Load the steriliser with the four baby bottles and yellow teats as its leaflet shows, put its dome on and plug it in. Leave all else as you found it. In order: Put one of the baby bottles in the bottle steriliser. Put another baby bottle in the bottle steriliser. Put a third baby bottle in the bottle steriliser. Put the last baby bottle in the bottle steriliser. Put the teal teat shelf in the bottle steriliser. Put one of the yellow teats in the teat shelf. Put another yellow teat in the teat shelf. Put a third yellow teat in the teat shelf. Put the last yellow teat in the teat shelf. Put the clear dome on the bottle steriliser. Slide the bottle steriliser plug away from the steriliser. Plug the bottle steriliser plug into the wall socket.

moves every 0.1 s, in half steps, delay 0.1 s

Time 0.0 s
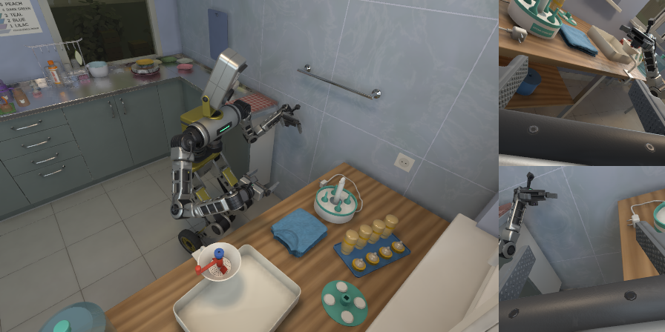C539 R524691475563507577576511436110e430723453 L568699593505507400409460492110e508736630

hold
R500496500 L500496500
R500486500e500486500 L500486500e500486500
R500472500e500470500 L500472500e500470500
R500458500e500458500 L500458500e500460500
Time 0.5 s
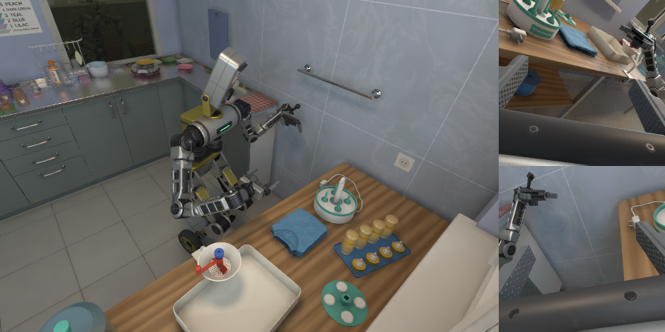C539 R524689475563507577576511436110e430722453 L568697593505507400409460492110e508735630

R500450500e501454497 L500450500e503456503
R500446500e503454497 L500446500e505454503
R500454500e502456499 L500454500e503456501
R500460500e500458500 L500460500e500458500
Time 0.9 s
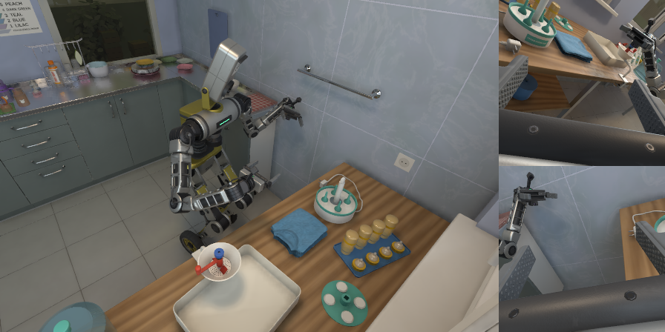C539 R524677475563507577576511436110e430710452 L568685593505507400408460492110e508723631

R500462500e498460501 L500462500e498460501
R500460500e500460500 L500460500e500460500
R500460500e500460500 L500460500e500460500
R500458500e500460500 L500458500e500460500
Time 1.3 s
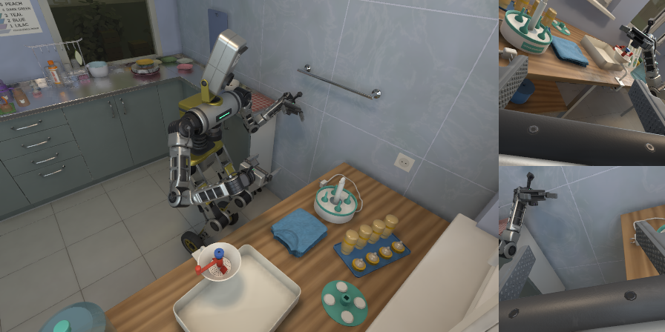C539 R524669475563507577576511436110e430703452 L568677593505507400409460492110e508716631

R500460500e500460500 L500460500e500460500
R500460500e500460500 L500460500e499460498
R500462500e499460503 L500462500e499460498
R500468500e497462505 L500468500e495460497
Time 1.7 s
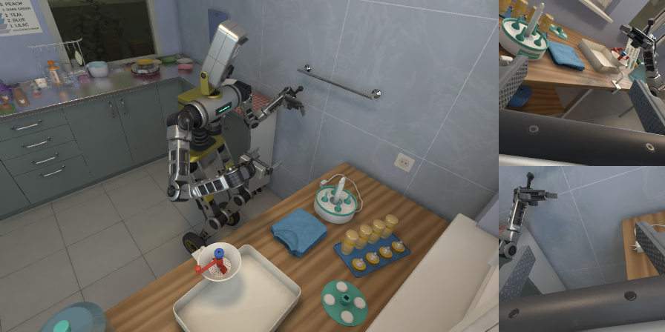C539 R524659475563507577576511436110e430693452 L568667593506507400409460492110e508706631

R500480500e495472506 L500480500e494470495
hold
R500500500
hold
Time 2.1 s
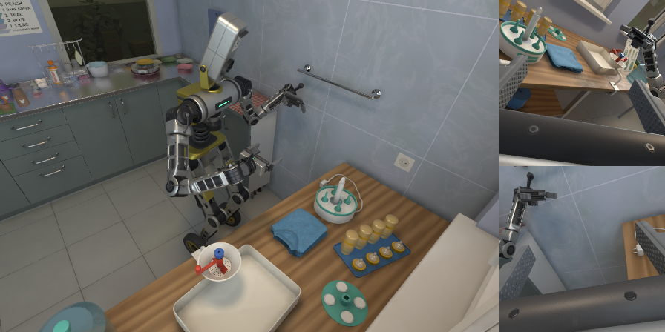C539 R524657475563507577576511436110e430689453 L568665593506507400409460492110e508702630

hold
hold
E495501
L500500500 E474504
E441508
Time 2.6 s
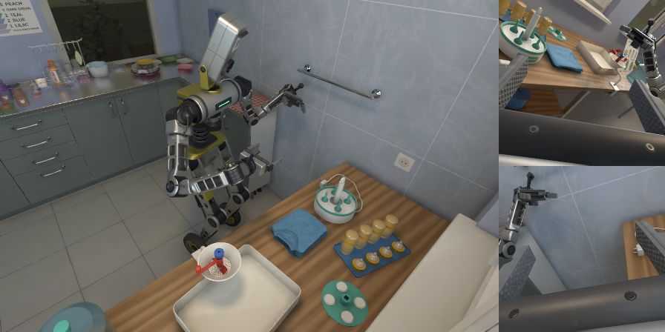C539 R524657475563507577576511436110e430689453 L568665593506507400409460492110e508702630

E408513
E386516
E383517
E398514
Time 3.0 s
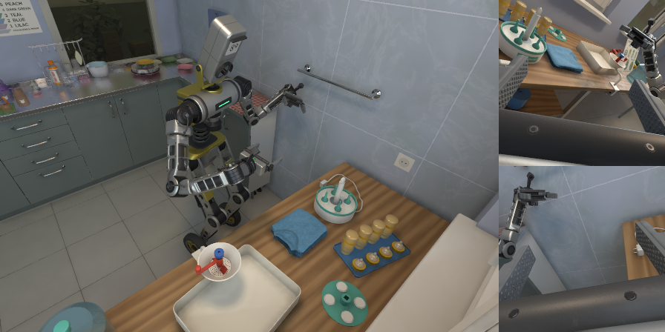C539 R524657475563507577576511436110e430689453 L568665593506507400409460492110e508702630

E431510
hold
hold
hold
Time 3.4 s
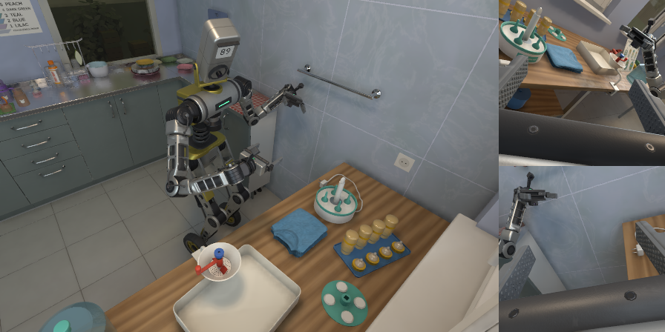C539 R524657475563507577576511436110e430689453 L568665593506507400409460492110e508702630

hold
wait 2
L484502492e477500509
L464504482e454502513
L437506469e435512498
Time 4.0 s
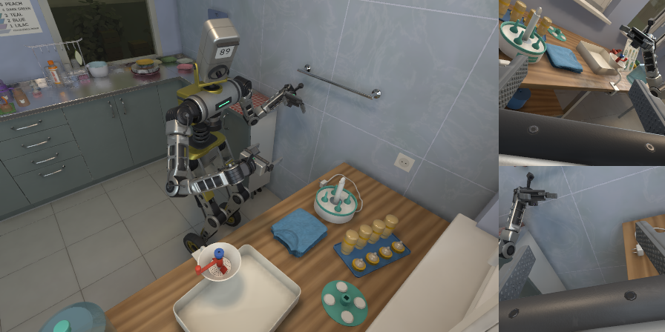C539 R524657475563507577576511436110e430689453 L566665592505507400409460492110e503702632

L421508461
L421508461
L431506467
L455504478
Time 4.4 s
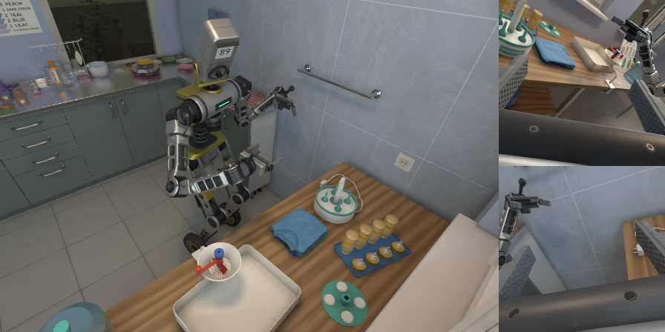C539 R524657475563507577576511436110e430689453 L552667585506507400409460492110e491705628

L476504489
L491502496
hold
hold
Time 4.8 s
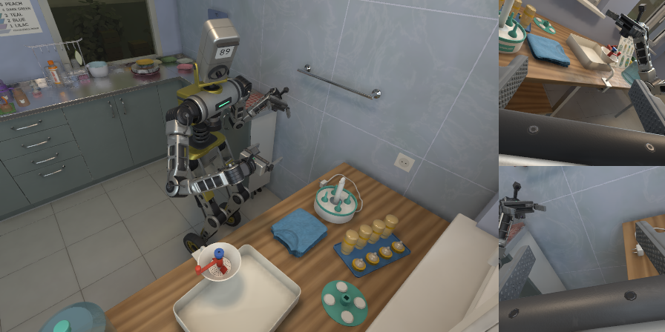C539 R524657475563507577576511436110e430689453 L545667582506507400409460492110e484706625

hold
B502500503
B509500513
B519500528
L503502499 B530501542
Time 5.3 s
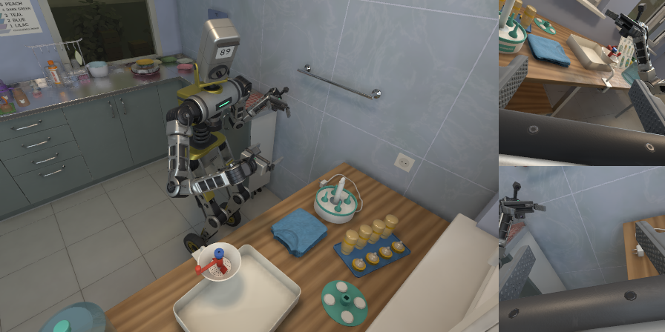C539 R526657476562507578577510438110e432689452 L545667582507507400409460491110e485706625

R504502501 B538502554
B545503563
L502500501 B549503570
L501500501 B552503574
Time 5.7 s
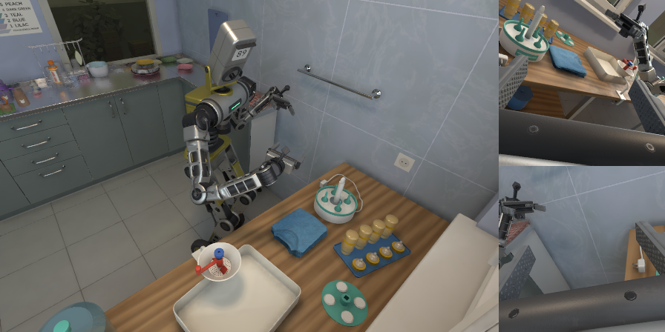C539 R555657482547507588587511452110e473689440 L555667590525507403412460475110e488706620

B552504574
B550504572
B546503566
B540502558
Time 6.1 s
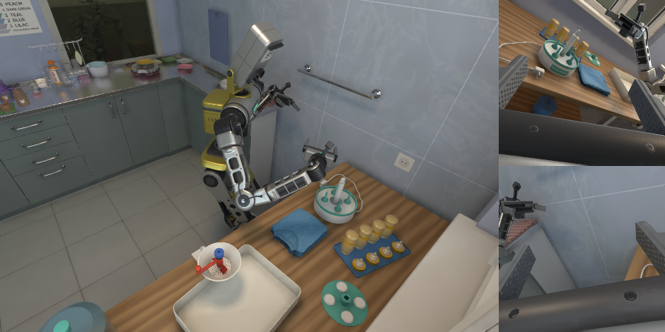C539 R586657494529507595595511470110e507689437 L565667600543507410418460458110e492706618

B532501547
B523501534
R497498499 B514501520
L499500498
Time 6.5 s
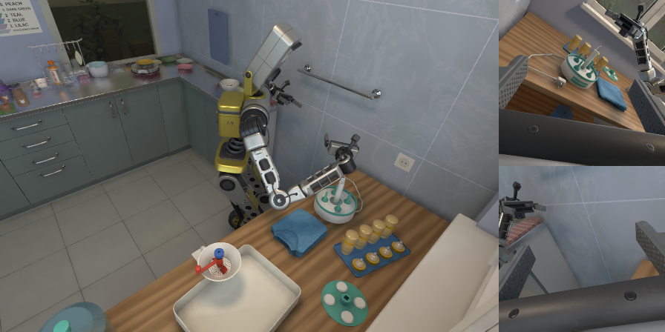C539 R607657508514507599598511485110e539689440 L570667610556507417426460446110e496706616

R498498496
hold
hold
hold
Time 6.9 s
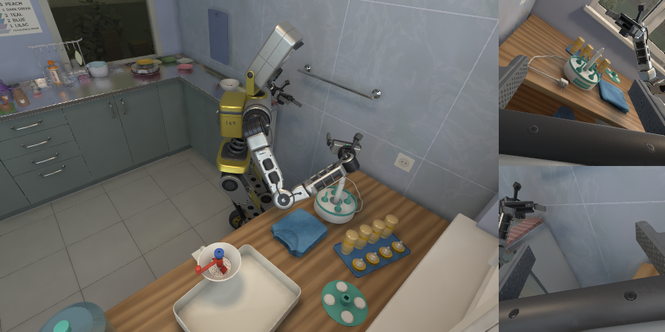C539 R607657508514507599598511485110e538689440 L570667610556507418426460446110e496706616

hold
R501508484495504503500
R502518468490510507494
R503530447484516512500
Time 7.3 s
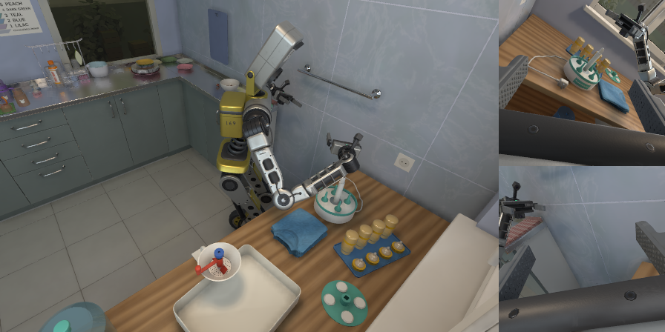C539 R608658505516510598598512483110e537688437 L570668610556507418426460446110e496706615

R505540433478520515495
R505542424475522517500
R503544420476522519496
R505544420475522517500
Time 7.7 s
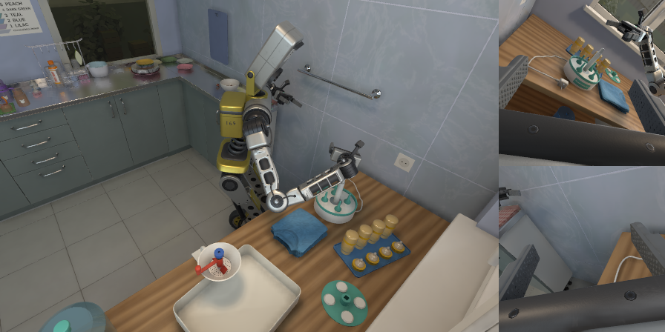C539 R608665493527525593593518469100e530684430 L570668610556507418426460446110e496706615

R505544420475522517496
R505544420473524518500
R503544419474524519496
R503544419476522519500
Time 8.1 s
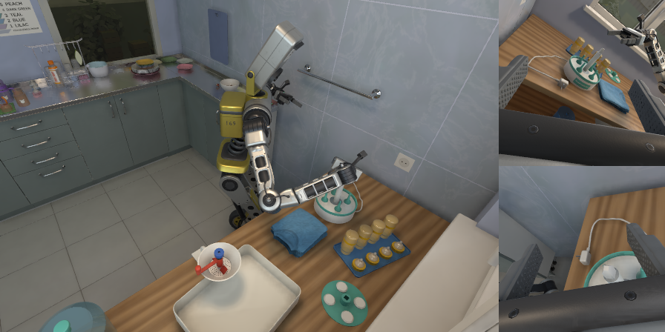C539 R609676473538548579582522447088e521674420 L570668610556507418426460446110e496706615

R503544419475522517496e480470481
R503542419475524517500
R500542418473524518495
R502542417473522518500
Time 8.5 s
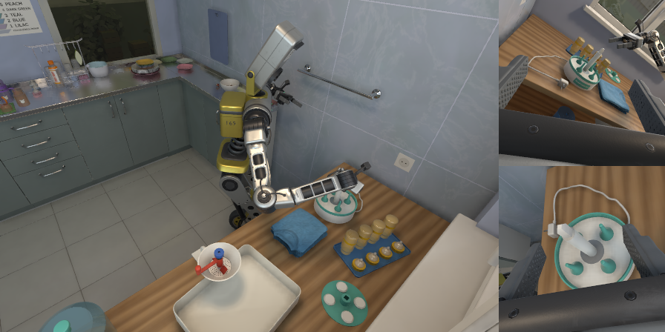C539 R610685456543566562569521430079e516667416 L570667610556507418426460446110e496706615

R502542417475522517496
R500542418476524519500
R497542417476524519496
R499540416475522517500
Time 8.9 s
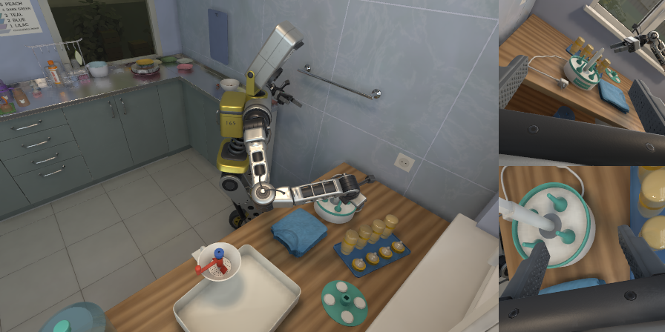C539 R610693440542580543555516418075e516662414 L570668610556507418426460446110e496706615

R499540416473522518497
R498538423475522517500
R498532432478520515500
R498522450485514510500
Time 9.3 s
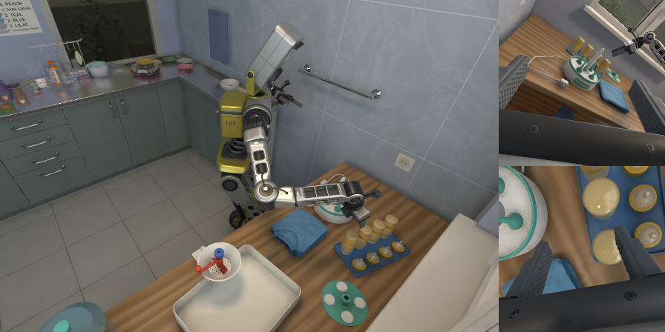C539 R609703421535592519538504407068e519660414 L570668610556507418426460446110e496706615

R499514470491508504500
R500506487495504503500
hold
R501500502
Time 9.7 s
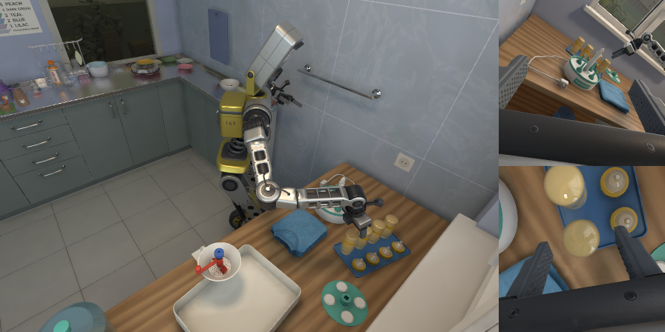C539 R609705415533594511532500405068e520661414 L570668610556507418426460446110e496706615

hold
hold
hold
R500518504
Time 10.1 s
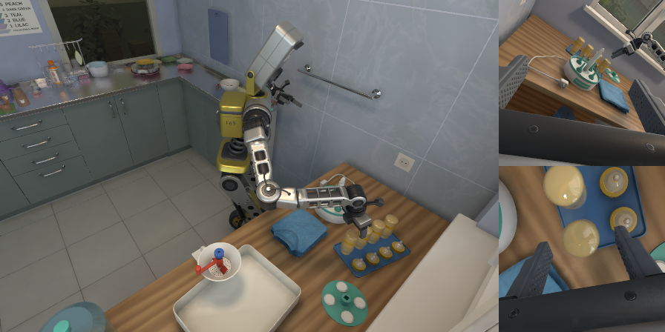C539 R609705415532594511532500405068e520661414 L570668610556507418426460446110e496706615

R498538510
R497552508
R500556504500498500500
R501550502
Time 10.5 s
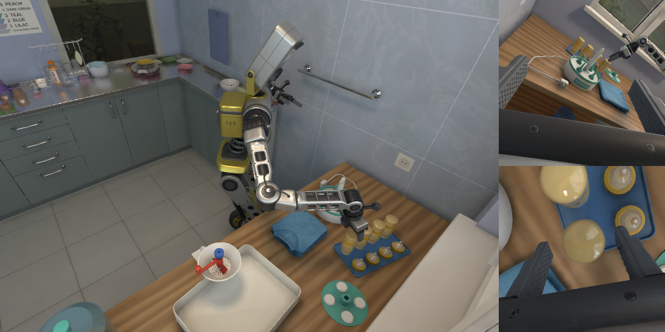C539 R609713417532594511533500405068e519663415 L570668610556507418426460446110e496706615

R500538500
R500524500
R500514500
R500506500
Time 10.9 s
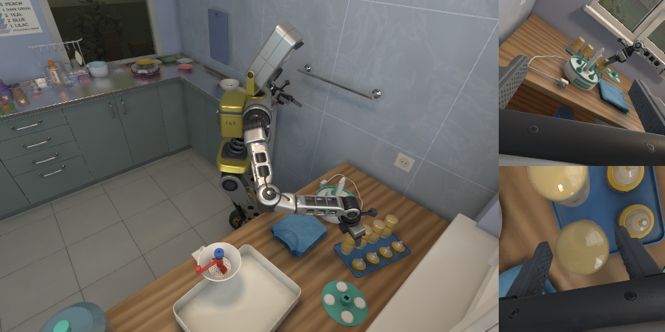C539 R609721417532594511533500406068e519666416 L570668610556507418426460446110e496706615

hold
hold
R500500500502500499460
R500500500500500500460
R499500498500500500460
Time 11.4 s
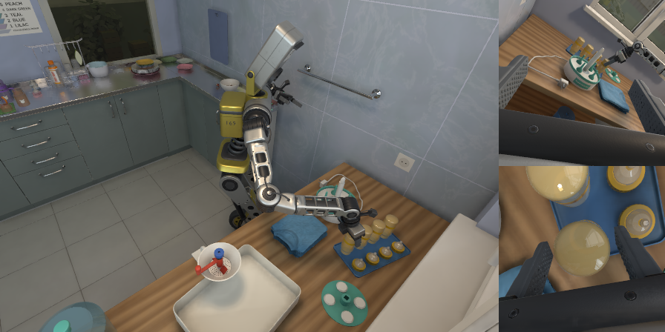C539 R609721417532594512533500406068e519666416 L570668610556507418426460446110e496706615

R500500500
hold
hold
R500500500500500500460
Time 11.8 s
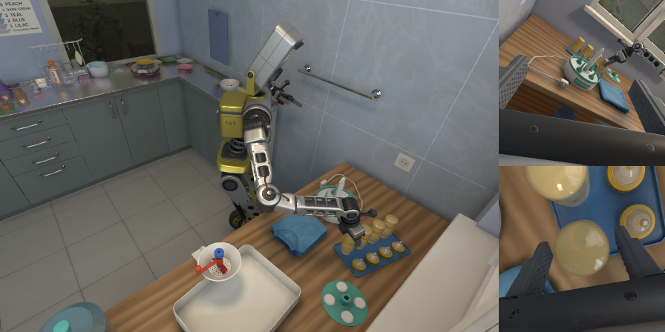C539 R609721417532594512533500406049e519666416 L570668610556507418426460446110e496706615

R500500500500500500490
R500500500500500500490
R500500500500500500490
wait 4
R500480500e500500500
R500456500
R500430500
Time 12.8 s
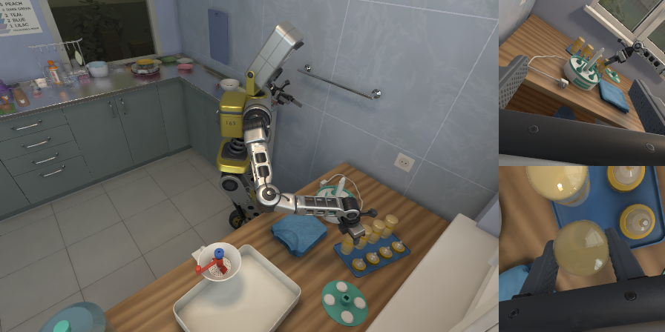C539 R609718417533594512533500406049e519665416 L570667610556507418426460446110e496706615

R500410500
R501398502
R504396505
R519406522
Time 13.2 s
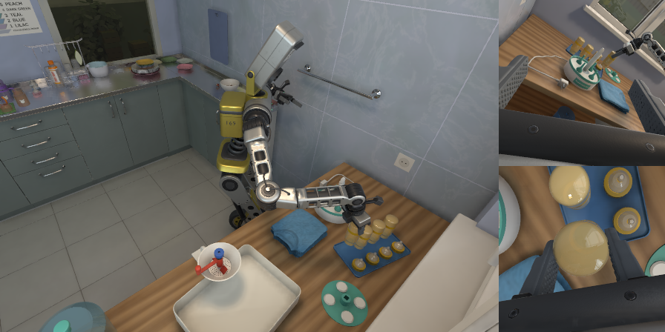C539 R609699417533594512533500406049e521659414 L570668610556507418426460446110e496706615

R535424541
R554456560
R565484573
R563500583500502500500
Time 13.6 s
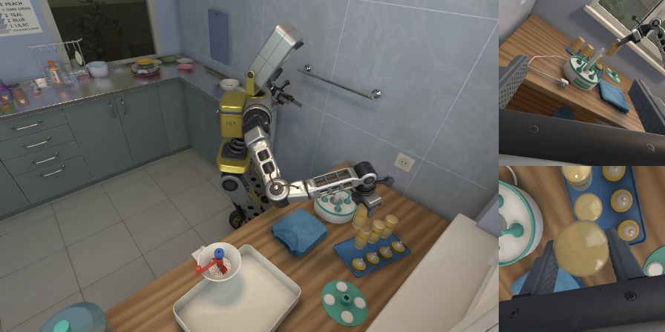C539 R618686427532594512533500406049e535661419 L570668610556507418426460446110e496706615

R553502590
R538504597
R523504602
R506504604e535524534
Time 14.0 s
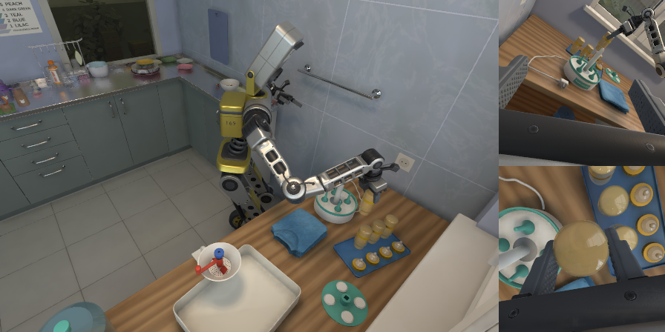C539 R628686447532594511533500405049e547665427 L570668610556507418426460446110e496706615

R494504603
R487504597
R485502588
R487502564
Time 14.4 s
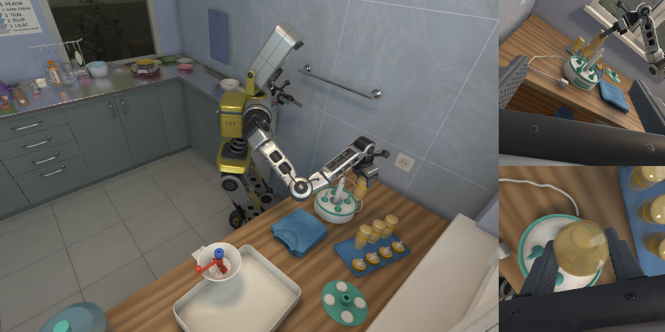C539 R627687468532594511532500405049e552669433 L570668610556507418426460446110e496706615

R493502541
R496500520
R498500505
hold
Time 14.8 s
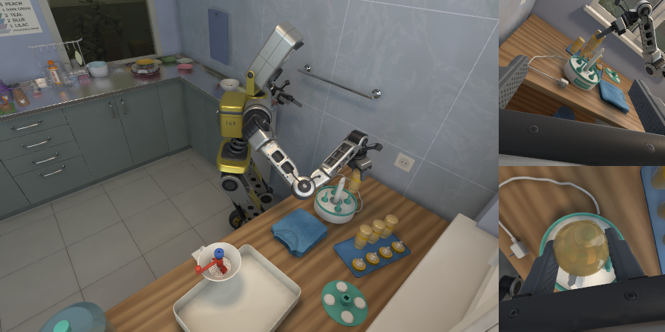C539 R625687476532594511533500405049e554670435 L570668610556507418426460446110e496706616

hold
hold
R496522497
R494548496
R495566498
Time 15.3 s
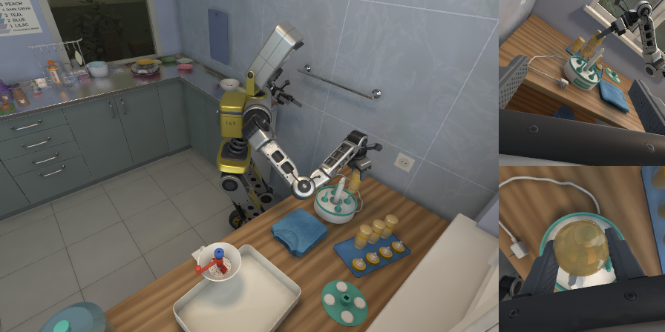C539 R625690475532594511533500405049e552672434 L570668610556507418426460446110e496706615

R497570499
R498562501
R500546500
R500530500
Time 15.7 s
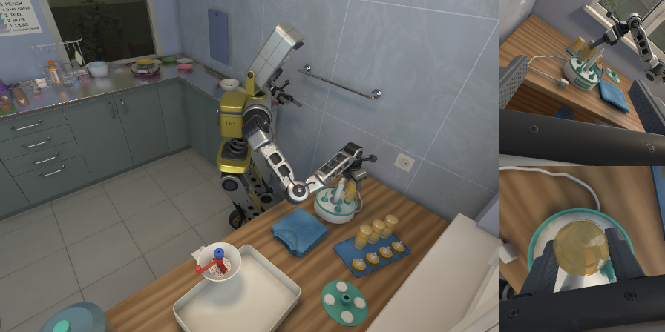C539 R624704475532594511533500405049e548676434 L570668610556507418426460446110e496706615

R500520500500500500518
hold
hold
hold
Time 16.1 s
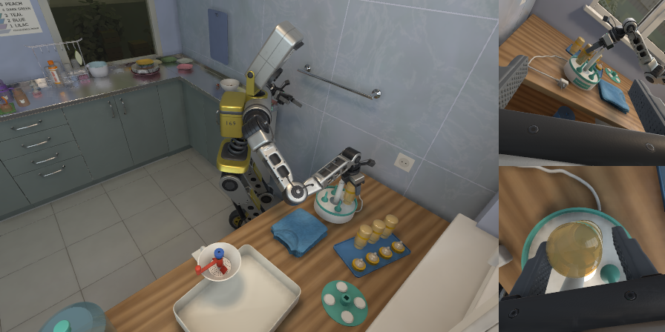C539 R624707475532594511533500405067e547677434 L570668610556507418426460446110e496706615

R500500500
hold
hold
hold
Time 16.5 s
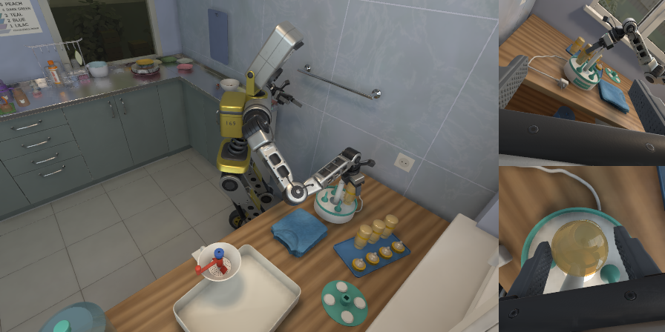C539 R624708475532594511533500405067e547677434 L570668610556507418426460446110e496706615

R500478500
R499454498e512490501
R500430487500502500500e514480497
R501426470500504500500
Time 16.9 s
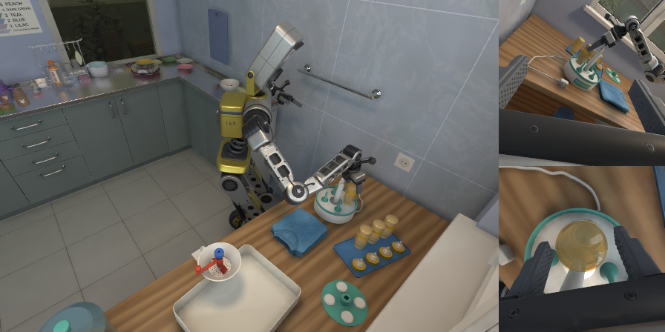C539 R624701475532594511533500405067e549675434 L570668610556507418426460446110e496706615

R502454437500506500500
R503492405500508500500
R503514392500510500500
R502518390500512500500
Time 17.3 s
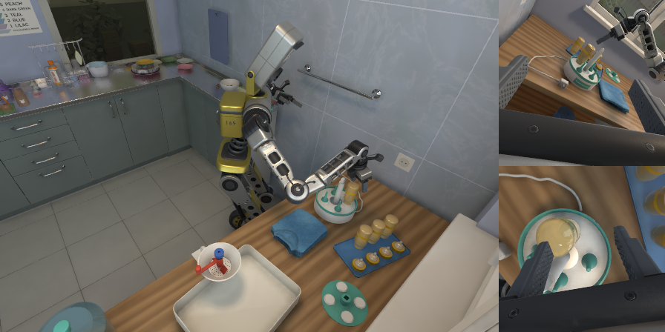C539 R625694459533594510528500404067e544670427 L570668610556507418426460446110e496706615

R502518390500512500500
R501520393500510500500
R502520394500510500500
R502524403500510500500
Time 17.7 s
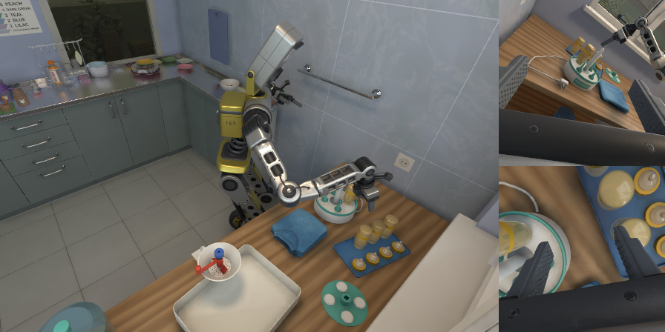C539 R625698436533594507520501402067e538666422 L570668610556507418426460446110e496706615

R501530433497508499500e489506496
R501536466
R501524488
hold
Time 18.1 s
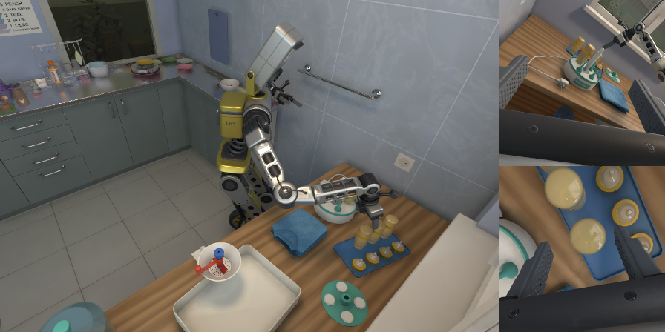C539 R625704424534594505516500401067e536668422 L570668610556507418426460446110e496706616

hold
R501500502
R501504502
R503516501
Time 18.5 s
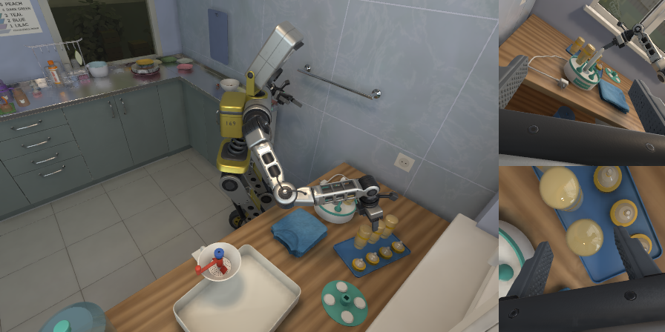C539 R625705424534594505516500401067e536668422 L570668610556507418426460446110e496706616

R503534501501500502500
R503550501
R501558502
R500552500
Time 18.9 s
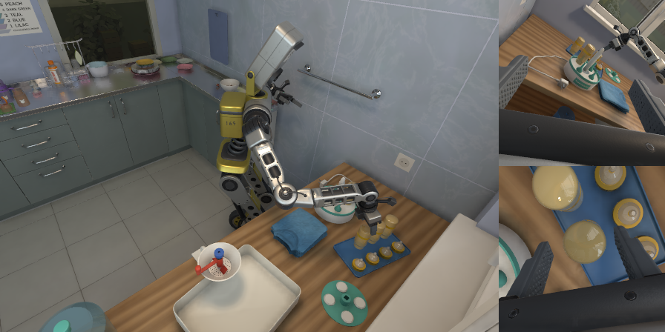C539 R626714424533594506516500401067e536671423 L570668610556507418426460446110e496706616

R500540500
R500524500
R500514500
R500508500
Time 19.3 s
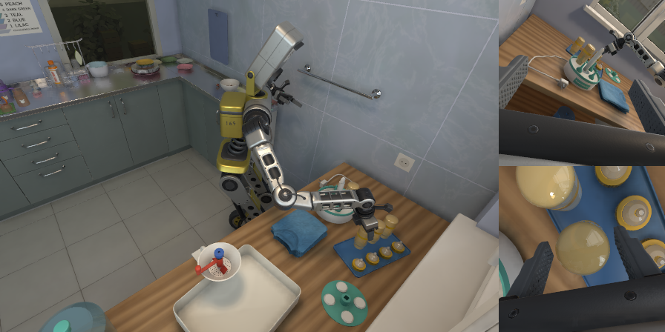C539 R626720424533594505516500401067e535672424 L570668610556507418426460446110e496706616

hold
hold
R500498500500500500460
R500498500500500500460
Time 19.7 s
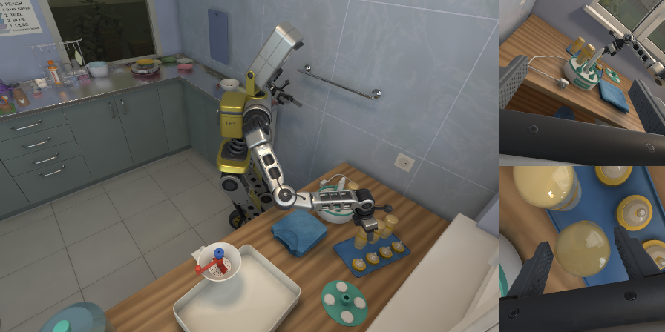C539 R626721424533594505516500401059e535673424 L570668610556507418426460446110e496706616

R500500500500500500460
R500500500500500500490
R500500500500500500490
R500500500500500500490
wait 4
R500482500
R500460500
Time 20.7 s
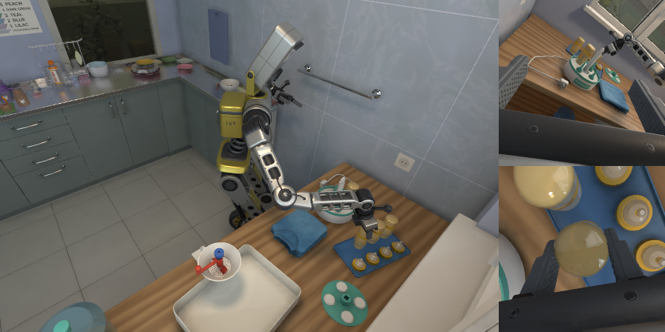C539 R626720424533594505516500401048e535672424 L570668610556507418426460446110e496706616

R499432503500498500500
R495418513500494500500
R483424539500484500500
R472438567500476500500
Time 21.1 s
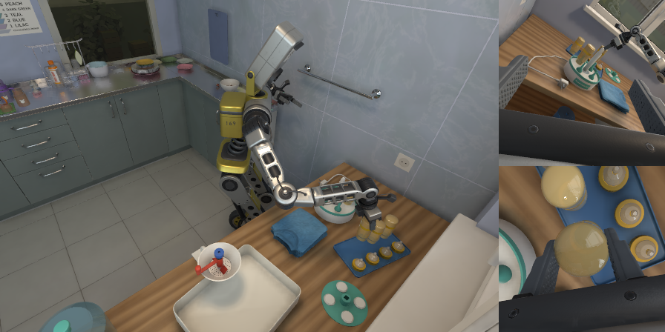C539 R624704428533594507521500402048e535667421 L570668610556507418426460446110e496706616

R467452583500470500500
R465458588503466501500
R464462591503464501500
R465462588500464500500e507504505
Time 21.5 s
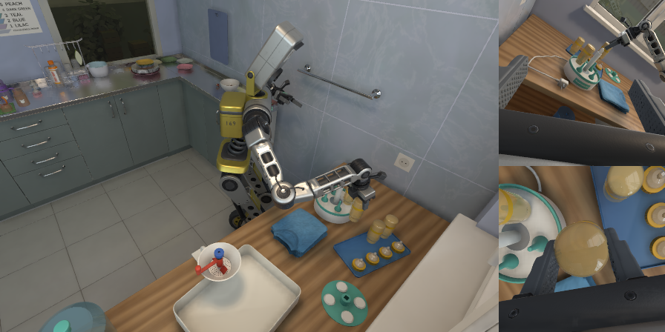C539 R618696444531594514541500409048e534666420 L570668610556507418426460446110e496706616

R467464583500468500500
R472468574501472502500
R479476553501478502500
R487486533501486502500
